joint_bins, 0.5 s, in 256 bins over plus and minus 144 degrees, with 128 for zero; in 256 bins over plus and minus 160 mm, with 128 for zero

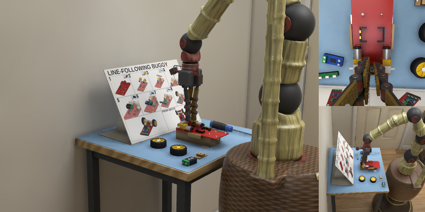R joints 11 -8 32 115 0 42 167, 426 -74 93, -1 0 -100, -4 100 0, 8. Torso joints 130. Camera -536 1262 534, 62 -75 -24, -77 -64 1

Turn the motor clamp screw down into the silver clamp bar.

128 128 128 128 128 128 128 28 128
